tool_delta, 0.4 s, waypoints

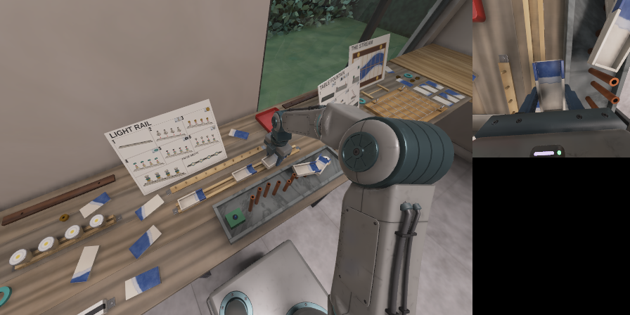R 166 615 433, 1 100 0, 56 -1 -83, 49. Base. Head 60 54. Camera 717, 0 81 58, 100 0 0

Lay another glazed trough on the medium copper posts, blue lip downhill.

R496594460500500478490 B500500500
